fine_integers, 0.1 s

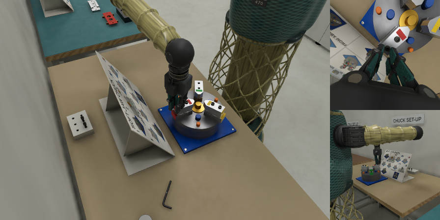R 687 -60 165, 0 1 -100, -1 100 1, 17. Base. Camera 1197 246 832, -53 -37 -76, -58 81 1
68666,-6020,16512,-124,31397,128,1680,0,0,0

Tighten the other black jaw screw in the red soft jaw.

68459,-5157,16621,-7055,30590,67,1682,3,1,-2
